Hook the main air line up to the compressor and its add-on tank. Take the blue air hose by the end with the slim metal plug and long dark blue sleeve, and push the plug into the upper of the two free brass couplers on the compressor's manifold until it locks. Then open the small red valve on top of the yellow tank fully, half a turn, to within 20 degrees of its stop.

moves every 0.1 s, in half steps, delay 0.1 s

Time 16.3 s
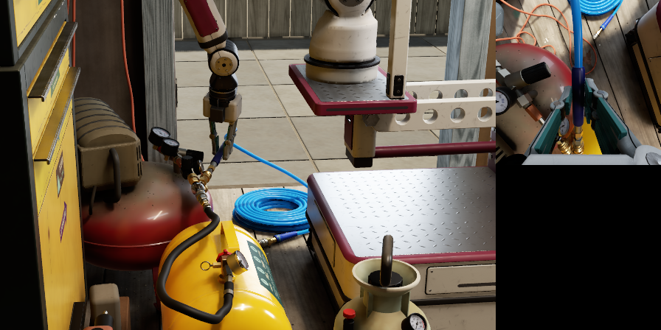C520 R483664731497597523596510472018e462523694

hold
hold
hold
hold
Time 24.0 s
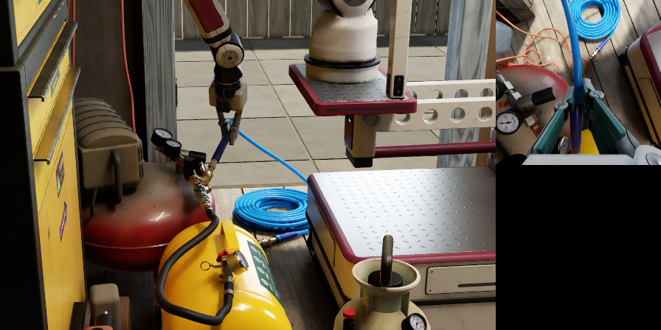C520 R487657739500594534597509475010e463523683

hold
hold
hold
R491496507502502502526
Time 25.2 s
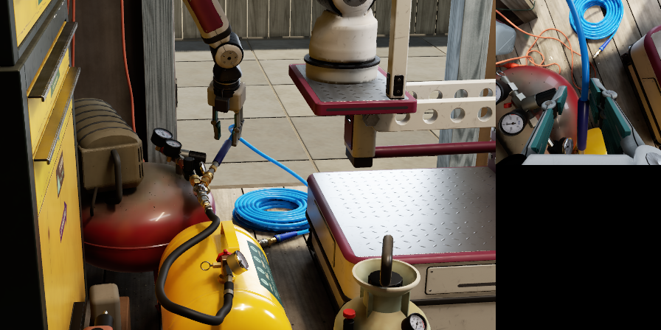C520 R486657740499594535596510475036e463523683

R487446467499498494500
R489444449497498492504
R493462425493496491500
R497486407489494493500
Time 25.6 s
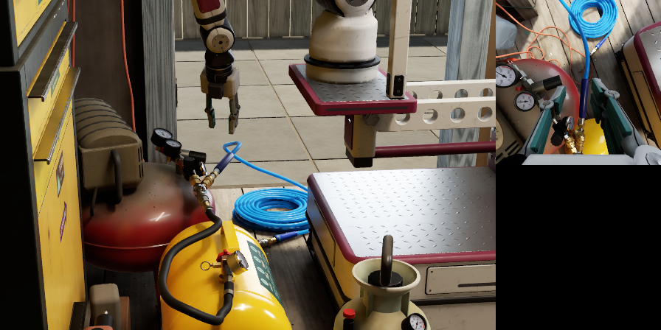C520 R483646730503594533597505476041e472509678

R500498400486492495500
R500502398486492497500
R500504396486492497503
R500504398484492494500
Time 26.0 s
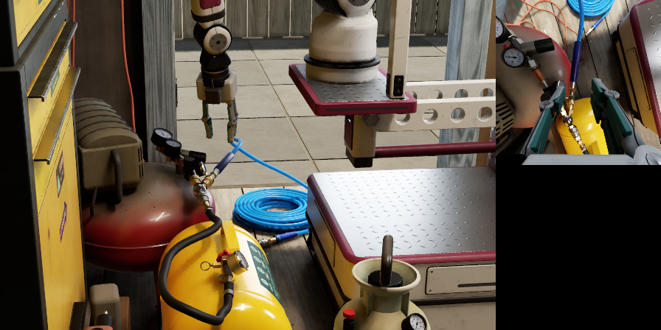C520 R483647705505597524598499482044e481502670

R500504396484492494500
R500502398484494494500
R500504398484492494500
R500504400484492496500
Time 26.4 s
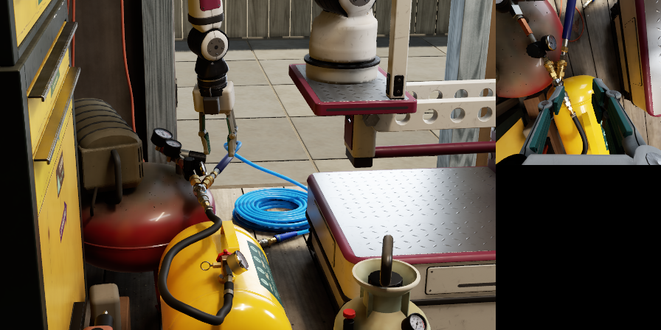C520 R482648682508599514599493489044e483500668

R500506398484492496500
R498510397482492496500
R498514397482490496500
R500516400482490496500
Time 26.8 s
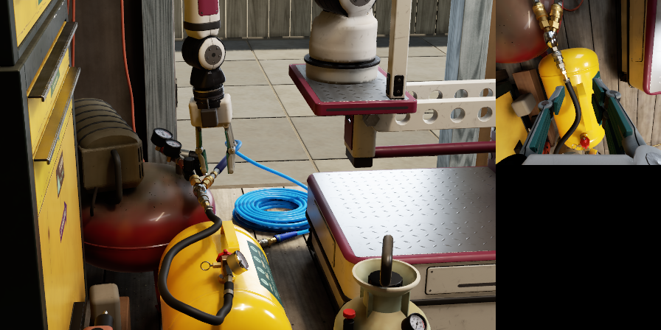C520 R482650662510599504599490495044e483501666

R500516400480490498500
R498516399480490498500
R498516399480490498500
R498516399480490498500
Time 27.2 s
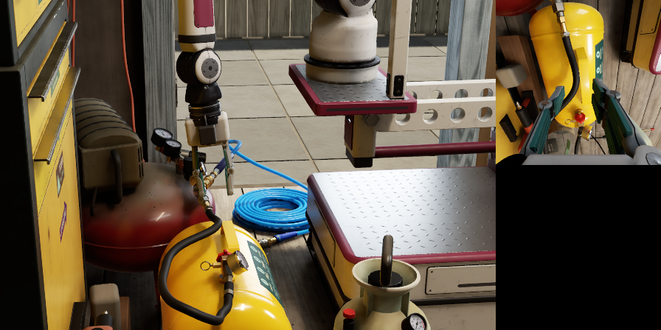C520 R481654640512599492599488505044e480507663

R499518403482492498500
R502522412486494499500
R505522430492496499500
R505518450496498500500
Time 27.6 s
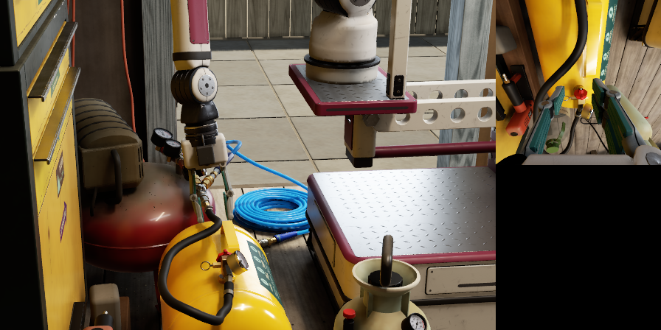C520 R482659619514597483599488512044e477515659

R503512464
R504508476
R501504488
hold
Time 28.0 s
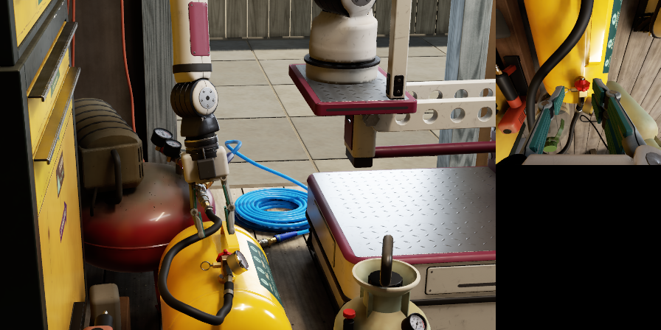C520 R482663612515597482598488513044e477520653

R500496500
hold
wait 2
R502500500499500494500
R500504498497502488500
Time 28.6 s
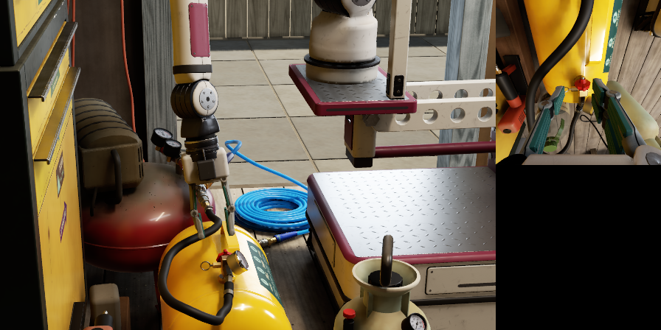C520 R482663612515597482598487513044e476522654

R500510498496502484500e465532533
R500512498494502477500
R500514496495502473500
R498514496495502473500
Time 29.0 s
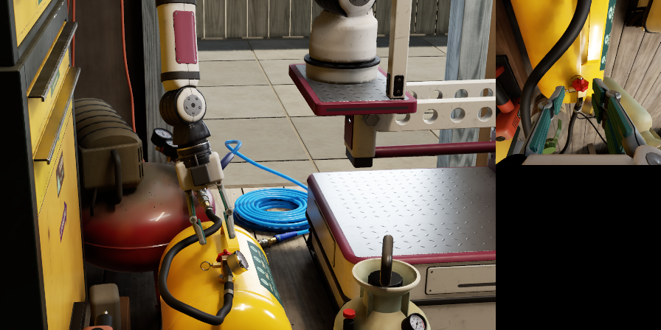C520 R482665611526594479596476512044e470528660

R500514496493502473500
R500516498493504473500
R504518496494504477500
R509520493496502484500
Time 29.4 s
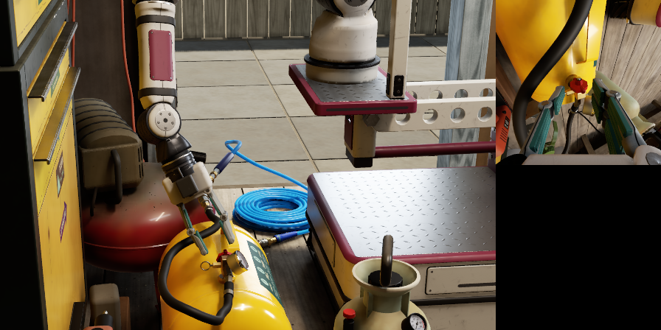C520 R482670611545586474589457511044e461542670

R511522493
R513520491498500498500
R513514493
R510508497
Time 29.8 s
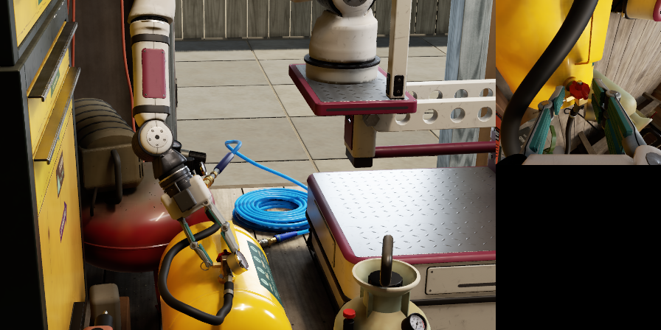C520 R485676609551581472586450512044e459552671

R504502498
hold
hold
R500496502500500500480
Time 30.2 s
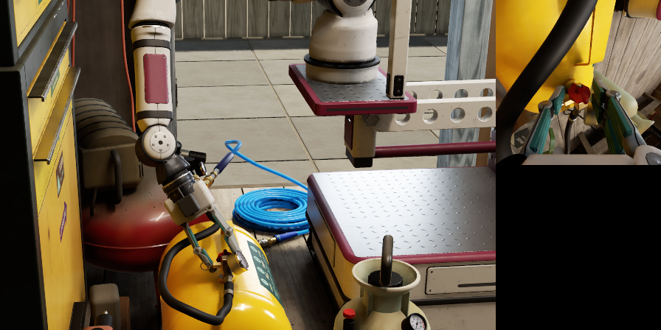C520 R486677608551581472586450512044e459552671

hold
R500496500
hold
hold
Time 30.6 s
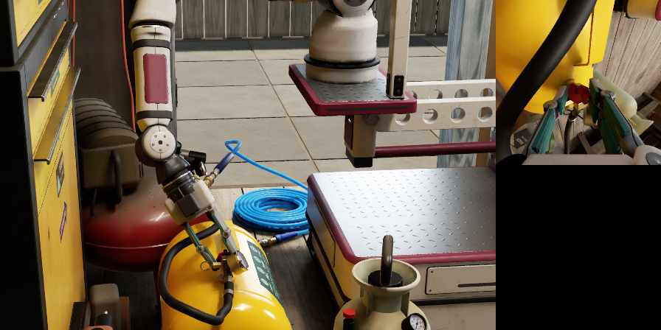C520 R486677608551581472586450512033e459552671

hold
R500496500498502516500
R502496500495502532500
R502496500494500538500
R502496500494498538500
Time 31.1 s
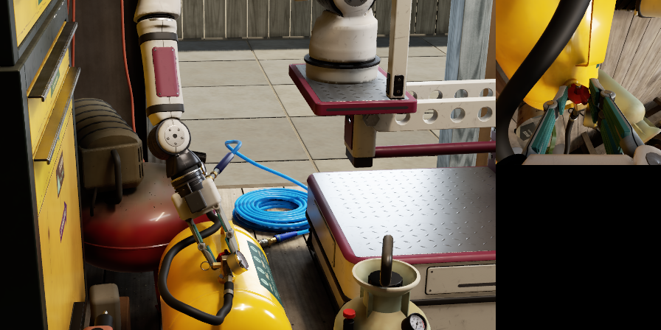C520 R486677609536589470593466511033e461545667

R502496498494498538500
R504494498494498538500
R504494498495498536500
R504494498495496536500
